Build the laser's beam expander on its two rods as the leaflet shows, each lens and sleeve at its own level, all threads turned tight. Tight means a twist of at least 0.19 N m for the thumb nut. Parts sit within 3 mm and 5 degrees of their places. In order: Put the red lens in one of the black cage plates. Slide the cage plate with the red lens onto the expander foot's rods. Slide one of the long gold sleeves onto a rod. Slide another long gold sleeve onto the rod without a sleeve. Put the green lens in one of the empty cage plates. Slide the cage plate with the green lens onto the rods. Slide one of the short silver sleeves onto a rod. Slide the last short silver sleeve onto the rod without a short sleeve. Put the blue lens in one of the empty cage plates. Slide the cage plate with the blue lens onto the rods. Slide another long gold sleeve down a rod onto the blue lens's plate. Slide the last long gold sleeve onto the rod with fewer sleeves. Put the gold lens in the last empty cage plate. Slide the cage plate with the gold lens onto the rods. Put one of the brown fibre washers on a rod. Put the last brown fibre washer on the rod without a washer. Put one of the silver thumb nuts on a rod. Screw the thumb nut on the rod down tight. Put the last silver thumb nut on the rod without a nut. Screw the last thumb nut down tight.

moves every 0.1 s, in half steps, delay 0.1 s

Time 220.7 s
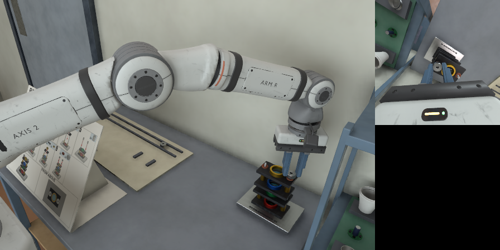C530 R568618394500600500402500519022e482542366

R500500502498608500500
R500500502498600500500
R500500502500562498500
R500500500500524498500
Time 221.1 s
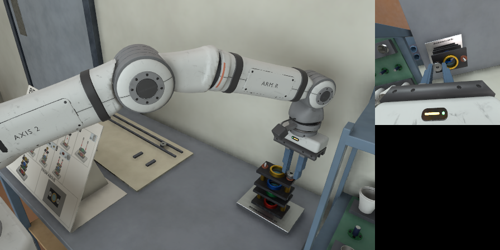C530 R568618394499600499443500582022e482544366

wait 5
R500502500
hold
hold
R500502500500500500510
R500502500500500500509
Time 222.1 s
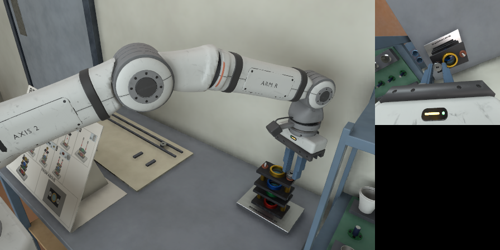C530 R568618394500600500452500588022e482543366

hold
hold
R500498500500476500500
R500498500500434500500
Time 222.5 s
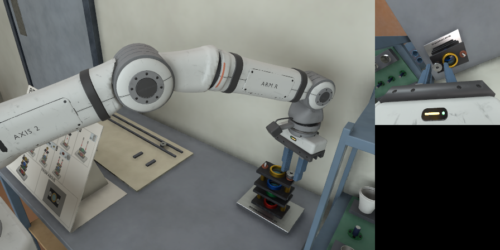C530 R568618394499600500452500588031e482543366

R500500500500404500500
R500500500500394500500
R500500500502394500500
R500500500502394502500
